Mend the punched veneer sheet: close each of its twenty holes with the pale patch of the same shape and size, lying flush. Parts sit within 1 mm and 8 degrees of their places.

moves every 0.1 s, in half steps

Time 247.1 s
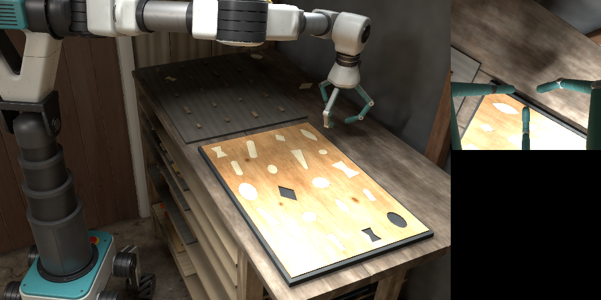C534 R580667540498600503543503410047t500470668i526515668m474515668e509570481

R482498659500486500500
R482498659501486498500
R480496657501488498500
R480496657501488498500
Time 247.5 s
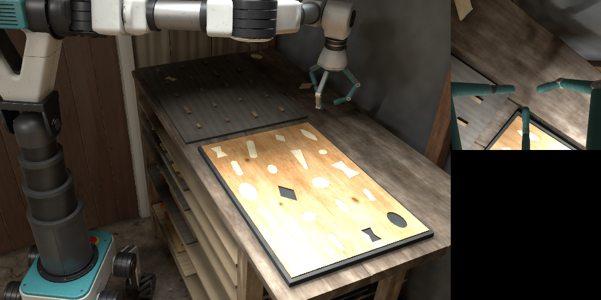C534 R578667567498600503550503413047t500470668i526515668m474515668e515574497

R479498659500488500500
R482498659500488500500
R482500659501488498500
R480502657501488498500e501538649
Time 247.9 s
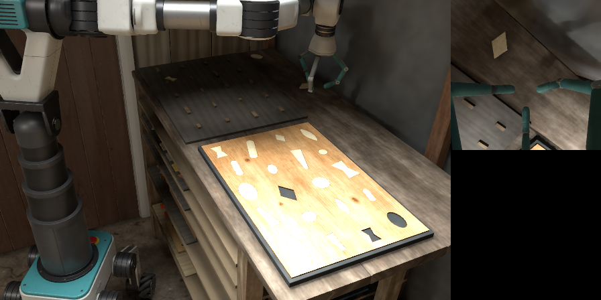C534 R575668595498600502556503417047t500470668i526515668m474515668e518580518

R480508652501490498500e491532657
R482514637
R487520613501496498500
R488528575
